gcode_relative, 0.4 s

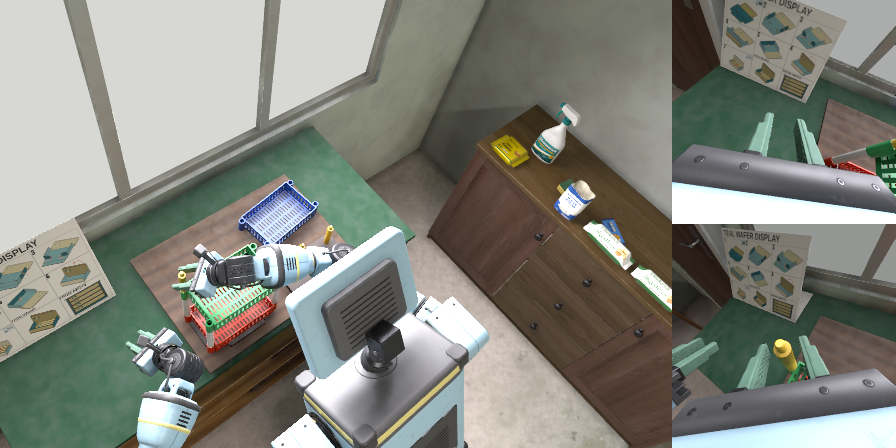R 615 215 1109, 60 49 -63, 64 -77 0, 42. L 554 387 1055, 79 20 -57, 25 -97 -1, 30. Base. Camera -17 516 2545, 31 -44 -84, -64 -75 16

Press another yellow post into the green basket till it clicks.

T1 G91 G1 X0.3 Y-1.1 Z34.4
